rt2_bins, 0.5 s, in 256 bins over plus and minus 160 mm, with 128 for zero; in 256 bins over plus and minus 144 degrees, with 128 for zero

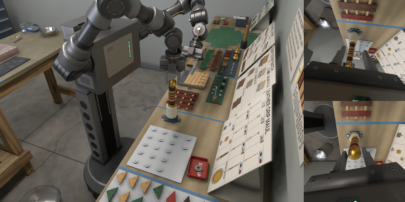R 431 8 225, 0 0 -100, 92 39 0, 43. L 431 167 205, 0 -64 -77, 100 0 0, 50. Base. Camera 852 -794 787, -45 67 -60, 84 54 -3

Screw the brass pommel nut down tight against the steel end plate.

0 128 128 128 128 128 128 255 128 128 128 128 128 128 140 128 128 128
